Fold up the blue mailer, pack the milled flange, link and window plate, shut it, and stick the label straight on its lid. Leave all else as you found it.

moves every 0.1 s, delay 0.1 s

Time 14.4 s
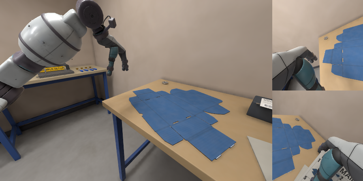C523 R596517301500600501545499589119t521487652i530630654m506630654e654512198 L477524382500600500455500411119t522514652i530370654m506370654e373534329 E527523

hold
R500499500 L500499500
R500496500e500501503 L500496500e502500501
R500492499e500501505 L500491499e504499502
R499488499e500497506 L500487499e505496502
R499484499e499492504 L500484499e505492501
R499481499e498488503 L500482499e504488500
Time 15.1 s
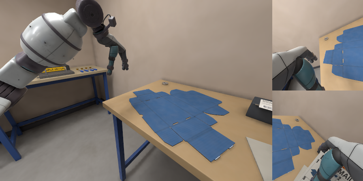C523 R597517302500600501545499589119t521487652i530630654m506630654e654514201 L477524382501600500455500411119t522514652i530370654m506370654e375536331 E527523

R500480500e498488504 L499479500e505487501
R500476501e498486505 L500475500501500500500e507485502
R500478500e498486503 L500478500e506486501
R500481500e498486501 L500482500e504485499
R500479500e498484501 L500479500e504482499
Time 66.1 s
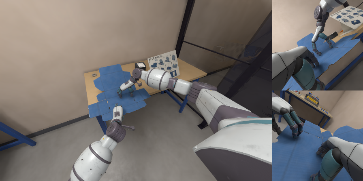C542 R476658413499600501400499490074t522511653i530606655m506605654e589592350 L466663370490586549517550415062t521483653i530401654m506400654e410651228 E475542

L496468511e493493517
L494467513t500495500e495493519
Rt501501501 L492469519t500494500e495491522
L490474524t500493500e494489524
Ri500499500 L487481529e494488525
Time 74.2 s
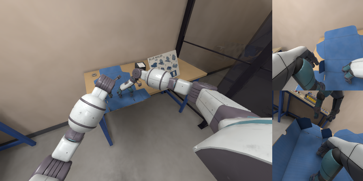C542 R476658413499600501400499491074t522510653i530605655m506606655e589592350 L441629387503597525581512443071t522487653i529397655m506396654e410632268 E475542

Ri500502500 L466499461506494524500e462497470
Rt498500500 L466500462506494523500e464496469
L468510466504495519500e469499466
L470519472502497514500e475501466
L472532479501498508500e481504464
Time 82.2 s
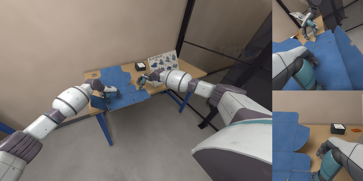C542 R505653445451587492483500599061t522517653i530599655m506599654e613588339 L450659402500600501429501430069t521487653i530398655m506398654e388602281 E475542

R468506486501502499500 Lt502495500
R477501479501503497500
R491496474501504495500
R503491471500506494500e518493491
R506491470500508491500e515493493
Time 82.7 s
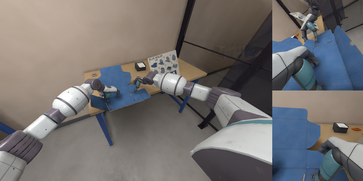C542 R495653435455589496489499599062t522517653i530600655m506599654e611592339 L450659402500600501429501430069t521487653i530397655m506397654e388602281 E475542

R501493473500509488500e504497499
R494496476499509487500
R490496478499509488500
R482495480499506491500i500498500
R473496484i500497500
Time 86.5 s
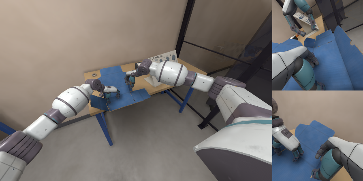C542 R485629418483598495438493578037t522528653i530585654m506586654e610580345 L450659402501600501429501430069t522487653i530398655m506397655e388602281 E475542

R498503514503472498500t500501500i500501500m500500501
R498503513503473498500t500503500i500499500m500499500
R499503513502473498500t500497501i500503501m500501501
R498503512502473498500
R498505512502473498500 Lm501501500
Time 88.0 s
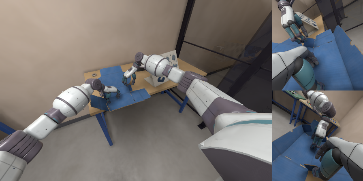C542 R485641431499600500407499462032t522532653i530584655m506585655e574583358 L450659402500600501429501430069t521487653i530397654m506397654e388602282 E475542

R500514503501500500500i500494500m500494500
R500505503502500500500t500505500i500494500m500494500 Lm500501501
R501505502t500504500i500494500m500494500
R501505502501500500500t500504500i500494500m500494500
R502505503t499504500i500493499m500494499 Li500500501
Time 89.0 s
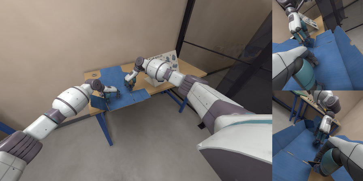C542 R486646431498600504407500463003t521544654i530567655m506568655e578585356 L450659402501600501429501430069t521487653i530398655m506397655e388602281 E475542

R500509489509507503500t502515495i499491496m501494497e539504487
R502510484512509504500t504527488i499484492m501490494
R502510483513509505500t505533485i499480491m501488494
R500511485511510504500i499481491 Lm500501500
R499511488509512502500 Li501500500
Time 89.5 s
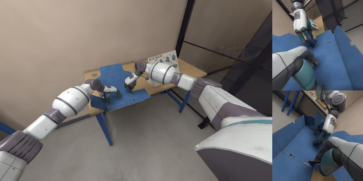C542 R486648426495597522404501473000t521547652i529563653m506567654e594587350 L450659402501600501429501430069t521487653i529398655m505398655e388602282 E475542

R497511491509513501500i499480490
R497511492508513501500 Lt502491500m501501500
R498512493507512501500
R498513495506511501500
R498514498503507501500
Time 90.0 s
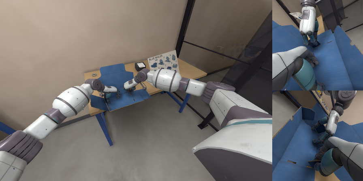C542 R485651420500591541400501497000t520547652i532563653m506567654e606589344 L450659402500600501429501430069t521487653i530397655m506398654e388602282 E475542

R499515501 Li500501500
R500514504499501500500 Lt502491500
hold
hold
Rt507531486
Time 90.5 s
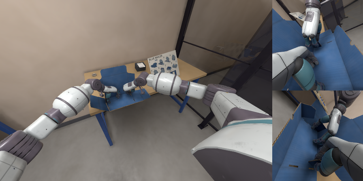C541 R484653420500590544400499502000t521547652i532563654m506566653e606590343 L450660403500600501429501430068t521486653i530397654m506398654e388602282 E475542

hold
L500512497499499500500m500500501
L501496494500498499500i500502501
Rt505531486i497481490 L502477491501497498500
L502457489503495497500t500502500i500501500e479488487
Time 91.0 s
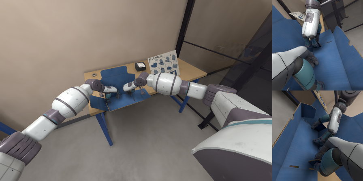C542 R484653418500590543400499502000t521547652i532563654m506566653e607590342 L450659399500600500430501429062t522480653i530398655m506397655e386603279 E475542

L502450486503493497500t499507500i500500499m500500499
L503455484503493496500t499508500
L503471489501495497500i500499500
L500491496t499503500
hold
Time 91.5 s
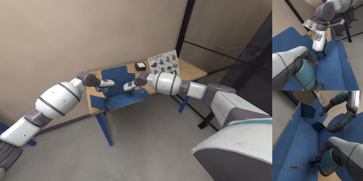C542 R484654420500590543400499502000t520548652i529564653m506566654e607590342 L452635394505600507438508422067t522486653i530398654m506398654e376597273 E475542

L500506501
hold
hold
hold
L501505498
L501506497
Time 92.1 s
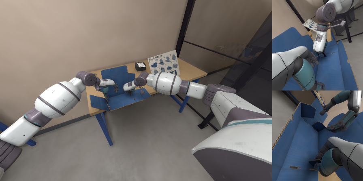C542 R484654419500590543400499502000t520548652i529564653m506566654e607590342 L451635393505600506438508422068t521486653i530398655m506398654e376597273 E475542

hold
hold
hold
R500506502497500498500 L497499492503490499500t500502500i500498500m500498500
R499504504495500498500 L494495483506479498500t500506500i500494500m500494500
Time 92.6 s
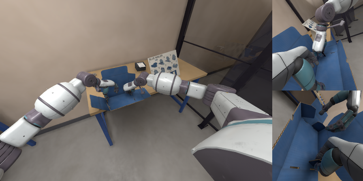C542 R484654419500590543400500502000t520548652i529564653m506566654e606590342 L452636392505600507439508421068t521486653i530398655m506398654e375598270 E475542

R498502505494500497500 L491493477508475498500t500509500i500491500m500491500
R498502504495500497500 L492492478508476498500t500511500i500490500m500489500
R499503503 L493492479508476498500t500511500i500489500m500489500
R501505502498500499500 L495493480508475499500t500511500i500489500m500489500
R501505501 L494493480508475499500t500511500i500492500m500489500
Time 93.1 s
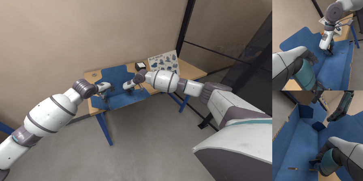C542 R483653421503593537400503502000t520548652i529564654m506565653e603589344 L447631382503597522480522405097t521500653i530383655m506383654e372610254 E475542

L493493480508476499500t500511499i500490499m500489500
L487495478508477499500i500492499m500492500
R501505501 L481498477507479500500t500504499e504518478
L473503476506484502500e495511472
L466506476506488503500e489507465
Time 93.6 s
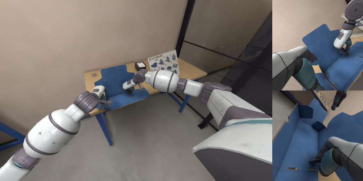C542 R483653421503593537400503501000t520548652i529564654m506565654e602589345 L440627370494593536520536409119t521513652i530371654m506370654e374620242 E475542

L461508475506490503500e486505459
L460509474506490503500e486502458
L462511475506490503500e488502458
L466515478506491502500e492503461
L476526485504494502500e498506467
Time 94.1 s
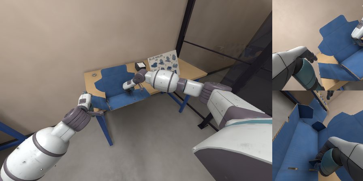C542 R483653421503593537400503501000t520548652i529564654m506565653e603589345 L421630358483588544533547418119t521514652i530371654m506370654e368622224 E475542

L488537493503497502500e504509475
L496546499503499502500e509512482
L500547500e511514486
L501531500501500501500e508510492
hold
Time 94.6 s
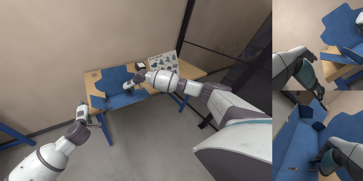C542 R483653421503593537400503501000t520548652i529564654m506565653e603589344 L414650354478585548536552423119t521514652i530372654m506370654e371627211 E475542

L500502501
hold
hold
hold
L500500501
L500498501
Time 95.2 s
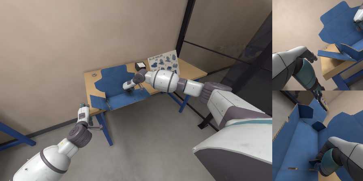C542 R483653421503593537400503501000t520548652i529564654m506565653e603589344 L414651354478585548536553423119t521514652i530372654m506370654e371627211 E475542

L500498502
hold
hold
hold
R500504502498500499500 L515498507
R499503504496500498500 L530496514
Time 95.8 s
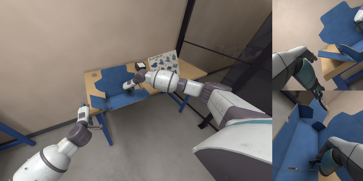C542 R483653421504593537400503501000t520548652i529564654m506565653e602589345 L415650355478585548536553423119t521514652i530372654m506370654e372628213 E475542

R499502505496500498500 L537495518500499500500e524516530
R500503505496500498500 L537495518e523514531
R500503503 L536492517e524512531
L535491516i500498499e525511530
L534488517e524509530
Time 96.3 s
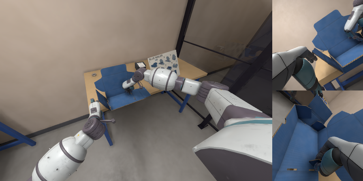C542 R483653422506594532400506501000t520548652i529564654m506565653e600588346 L434647363478585548537553424119t521514652i530372654m506370654e385636228 E475542

L533490516e523507529
L521494510i500495498
hold
L500500500i501493498
hold
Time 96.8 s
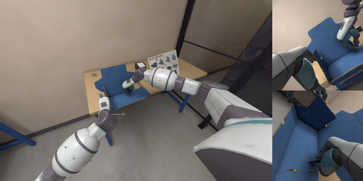C542 R483653422506594532400506501000t520548652i529564654m506565653e599588346 L444643368477585548537553424119t521514652i529373654m506370654e391638236 E475542

Li501494498
L507500504500499500500
L517499509500497500500t500499500i500501500m500501500
L519499510501497501500i500502501
L514500508503499502500i500502501
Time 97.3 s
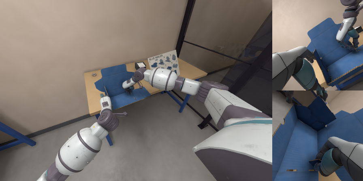C542 R483653422506594532400506501000t520548652i529564654m506565653e600588346 L449643370477585548539553425119t521513652i530368653m506370654e398640240 E475542

L508501506505500503500i501501501
L504501505505500503500i501502501
L504501506505500503500i502502501e501500502
L505501507505501503500t500498501i502503501
L504500507504501502500t500491502i501505501m500504500
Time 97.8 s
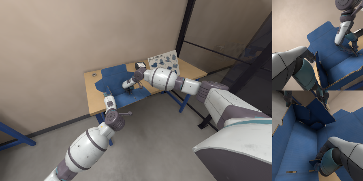C542 R483653422506594532400506501000t520548652i529564654m506565653e600588346 L452642374472579555537562430119t521513652i529372654m506371654e400641242 E475542

L503499506i501508500m500508500
L502498507499502500500t501498501i501509500m500510500
Rt505530486m500489494 L502498508i501504500m500505500
L501497508498502499500i501504500m500505500
L501498507498502499500t500491502i501504501m500502500
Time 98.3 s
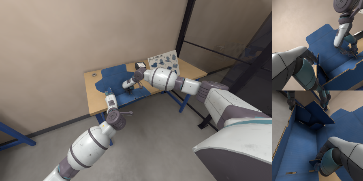C542 R483653422506594532400506501000t520548652i529564654m506565653e600588346 L453641376472578556535563431108t521509653i529382655m506380654e400640243 E475542

Rt506530487m501491495 L501498506498503499500t501476503i501513501m500507500
L501499505498505500500t501462503i500521501m500510500
L500499505499506500500t502464501i500521500m500510500
L500500505500506500500t501475498i501516499m500509500
L500501504500507499500t501488496i501510498m500507499
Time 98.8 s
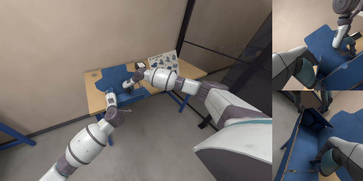C542 R483653422506594532400506501000t520547652i529565654m505565653e599588346 L453640379476579556531561427065t521480657i528400656m506391654e398638245 E475542

L500501503499507499500t501497496m500507499
L500502504497508499500t501500498i501503499e484489501
L500503505495509499500t500506499i501497500m500502500
L500504505492511498500t499512501i501492501m500499501
L500505505489512498500t499506501i500496501m500503501
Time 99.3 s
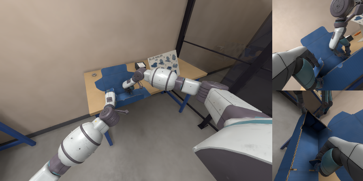C542 R483653422506594532400506501000t520547652i529565654m505565653e599588346 L454641381485582555521557420051t522475653i530406654m506400654e389632245 E475542

L500504505487511497500t499507500i500497500m500502500
L501506505485510497500i500499500m500501500
L501506505483509497500t500503500e486475522
L501506506482507498500i501499500e490475525
L500504504486505499500e495482519
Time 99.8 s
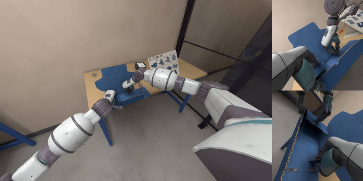C542 R483653422506594532400506501000t520548652i529565654m505565653e599588346 L455644382497593537508537407062t521483653i530400655m506401654e383623252 E475542

Rt505530487i500479490m501492496 Lt500499500i500501500e498492509
L500503500m500500501
hold
hold
L498501495496503499500t500502500i500497500m500498501
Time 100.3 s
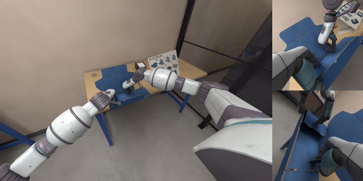C542 R483653422506594532400506501000t519548652i529565654m505565653e599588346 L455645383499597526504526403062t521483653i530401655m506400654e381619257 E475542

L495501488493506500500t500506500i500494500m500494501
L493501484492508500500t500509500i500491500m500491500
L493502485492508500500t500501500i500499500m500500499
L495502492494506499500t500502500i500498500m500501499
L497502500497504499500t500504500i500496500m500501500
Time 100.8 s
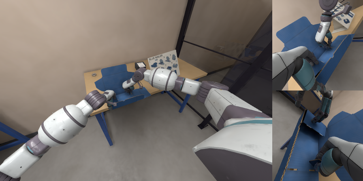C542 R483653422506594532400506501000t519548652i529565654m505565653e599588346 L453644376501599516492516402077t521489653i530395655m506389655e375613255 E475542

L498502505498503500500t500507500i500493500m500498500
L498502506499502500500m499497500
L498501507499502500500m499496500
L497502506499504500500m499499501
L494502506500510499500t500496500i500502500m500502500
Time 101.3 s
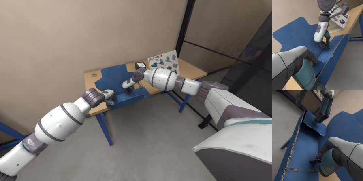C542 R483653422506594532400506501000t519548652i529565654m505565653e599588346 L453644378502599514487515402087t521495653i530389655m506388654e374612256 E475542

L491503505501517499500t500492500i500505500m500504500e484482496
L489503505501522499500t501489500i500507500m500505500
L488503505501523499500t500494500i500504500
L490503505501520498500t500492500i500506500m500505500
L491503506501517498500t500492500i500506500m500506500
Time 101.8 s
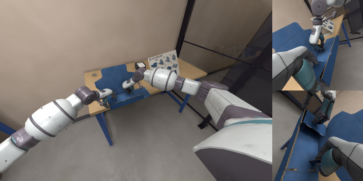C542 R483653422506594532400506501000t519548652i529565654m505565653e599588346 L449645381507599515454517413072t522486653i530395655m506393654e366601256 E475542

L494503507502514498500t500492499i500506500m500506500
L495502508502512498500t500493499i500506499m500507500
L496503508501511498500t500493499i500507499m500507500
L496503509501511498500t500506500i500499500m500502501
Rt504530487 L496503508501511498500
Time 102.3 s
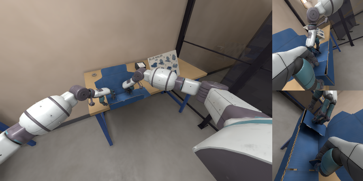C542 R483653422506594532400506501000t519548652i529565654m505565653e599589346 L446645384514598517437522426052t522475653i530404654m506401654e366598258 E475542

L496503508501511498500t500502501i500501501m500501501
L497503507500510499500t500496500i500505500m500505500
L498503507500508500500t500495500
L500502506500507500500t500496500i500506500m500505500
L500502506500505499500t500497500i500505500m500505500
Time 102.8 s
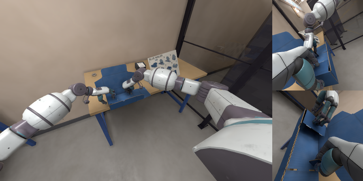C542 R483653422506594532400506501000t519548652i529565654m505565653e599588346 L445646387519597516424525439051t522477653i530407655m506405654e369599262 E475542

L500503506500505499500t500497500m500504500
L500503506500505500500t500499500m500501500
L501503506500505500500t500496499i500503499m500501500
L501503506500504500500e505497509
L501504505498504502500t500494499i500503499m500501500e504494511
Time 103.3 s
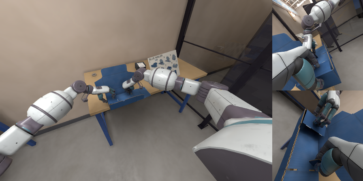C542 R483653422506594532400506501000t519548652i529565654m505565653e599588346 L446646390522596514419527448043t522474653i530413654m506410654e372599267 E475542

L502504505497503505500i500502500
L504505504495502508500
Ri500478489m501493497 L504505504493501511500
L504507503493500512500
L503508503493500511500
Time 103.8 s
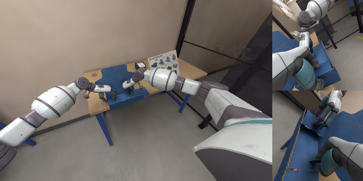C542 R483653422506594532400506501000t519548652i529565654m505565653e600588346 L446647391510599506414512450041t523474653i530415654m506410654e375592275 E475542

L502508502494500510500
Rt503530487i499479490 L502509501495500509500
L501508501495500509500
L499509501495499508500t500493499i500502500m500502500
Ri498481491 L499507501497499506500t500493499i500503500
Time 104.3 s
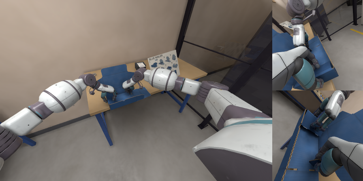C542 R483653422506594532400506502000t519547652i531564654m505565653e600588346 L446651391494600496414493450039t522472653i530415654m506410654e379587282 E475542

L499507500498500504500t500492499m500503500
L498507500t501492499i500503499m500503500
Rt505529487i501476488 L498508500499500502500t501492499i500504499
L497508499i500504499m500502500
L497508499500500500500t500494499m500502500
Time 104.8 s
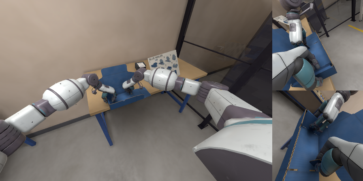C542 R483653422506595532400506501000t518548652i527565654m505565653e600589346 L445653391489599494414487450031t522467652i530419653m506414654e380587283 E475542

Ri499480490 L497508499501500498500t500494499i500503500
Rt504530487i498481491 L496508499501500497500m500502500
L496506499502502496500t501495500i500503500e497504494
L497505500503504495500t501495500i500504500m500502500e497506493
Ri496484492 L497505501503504493500m500502500e498509492
